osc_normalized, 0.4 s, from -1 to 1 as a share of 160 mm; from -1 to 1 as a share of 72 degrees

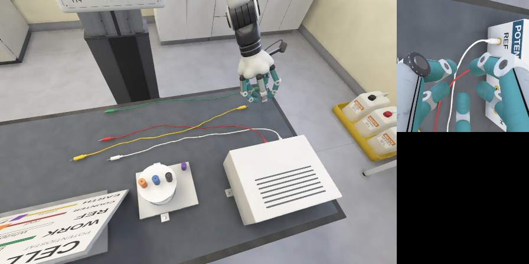R 512 470 999, 43 35 -83, 65 -76 2, 33, tips 0 -25 146, 24 -8 147, 15 20 147, -14 20 147, -24 -7 146. Base. Camera 853 133 1444, -48 18 -86, 25 97 6

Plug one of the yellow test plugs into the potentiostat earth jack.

[-0.097, -0.004, -0.039, 0.000, 0.056, 0.102, 0.58, 0.000, 0.000, 0.000, 0.000, 0.000, 0.000, 0.000, 0.000, 0.000, 0.000, 0.000, 0.000, 0.000, 0.000, 0.000, 0.000, 0.000, 0.000]
